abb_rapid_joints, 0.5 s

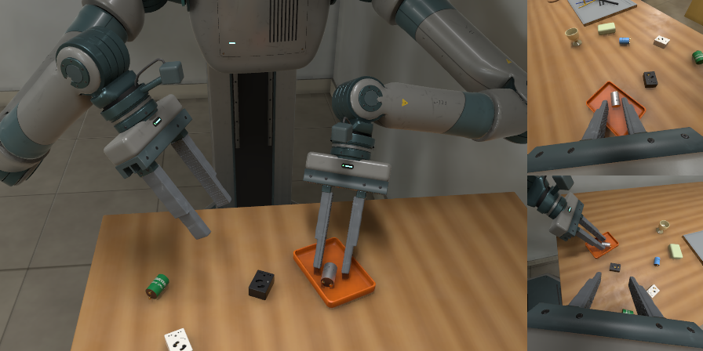R joints 52 36 -30 118 -105 98 -2, 599 -145 131, 27 51 -82, 88 -47 0, 64. L joints 64 31 -74 123 37 -84 61, 620 38 24, 58 -25 -78, -40 -92 0, 32. Torso joints 605. Camera 1169 -151 615, -80 12 -59, 14 99 0
T_ROB_R: MoveAbsJ [52.0,35.8,-29.8,117.9,-104.7,97.7,-2.3], vmax, fine, tool0;
T_ROB_R: g_MoveTo 64.2;
T_ROB_L: MoveAbsJ [64.0,30.8,-74.2,123.1,37.4,-84.4,60.8], vmax, fine, tool0;
T_ROB_L: g_MoveTo 32.4;
Set_torso [605.3];

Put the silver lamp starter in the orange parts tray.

T_ROB_L: MoveAbsJ [65.9,31.0,-74.1,124.3,39.3,-85.6,61.7], vmax, fine, tool0;
